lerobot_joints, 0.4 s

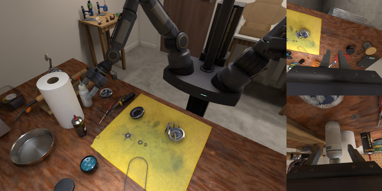R joints 17 30 -3 103 23 -15 -39, 609 -404 80, 78 -22 -59, 27 96 0, 77. L joints -8 -9 7 102 -26 74 25, 386 257 294, 34 5 -94, -17 99 -1, 22. Torso joints 530. Base. Camera 913 147 594, -60 -41 -69, -56 83 0
{"right_j1.pos": 17.4, "right_j2.pos": 29.7, "right_j3.pos": -3.0, "right_j4.pos": 103.1, "right_j5.pos": 22.5, "right_j6.pos": -15.1, "right_j7.pos": -39.2, "right_grip.pos": 70, "left_j1.pos": -7.8, "left_j2.pos": -9.1, "left_j3.pos": 6.6, "left_j4.pos": 101.7, "left_j5.pos": -26.4, "left_j6.pos": 74.0, "left_j7.pos": 24.9, "left_grip.pos": 20, "t1.pos": 529.7, "forward.pos": 0.0, "left.pos": 0.0, "turn_left.pos": 0.0}

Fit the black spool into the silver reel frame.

{"right_j1.pos": 9.2, "right_j2.pos": 18.1, "right_j3.pos": -10.2, "right_j4.pos": 112.0, "right_j5.pos": 28.8, "right_j6.pos": -12.2, "right_j7.pos": -43.6, "right_grip.pos": 70, "left_j1.pos": -7.8, "left_j2.pos": -9.1, "left_j3.pos": 6.6, "left_j4.pos": 101.7, "left_j5.pos": -26.4, "left_j6.pos": 74.0, "left_j7.pos": 24.9, "left_grip.pos": 20, "t1.pos": 529.7, "forward.pos": 0.0, "left.pos": 0.1, "turn_left.pos": 0.0}
